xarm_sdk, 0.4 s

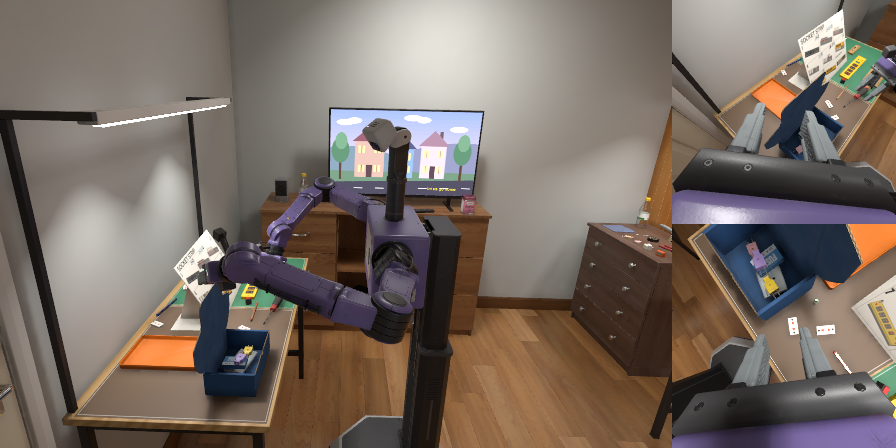R 495 -39 984, 21 44 -88, 90 -43 0, 40. L 562 332 1205, 57 -64 -51, -79 -59 -15, 47. Base. Camera 235 1290 1687, 1 -95 -32, -100 -1 2
right.set_servo_cartesian([495.3, -38.9, 984.0, 180.0, -28.9, 64.4])
right.set_gripper_position(361)
left.set_servo_cartesian([561.5, 332.2, 1204.6, -163.9, -57.8, -67.2])
left.set_gripper_position(424)
base.move(0.0, 0.0, 0.0)

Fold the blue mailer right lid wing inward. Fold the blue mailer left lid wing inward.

right.set_servo_cartesian([554.8, -32.8, 998.7, 179.3, -29.6, 76.2])
left.set_servo_cartesian([588.9, 338.5, 1122.9, -173.1, -46.0, -75.0])
left.set_gripper_position(361)
base.move(-0.1, 0.0, 0.0)
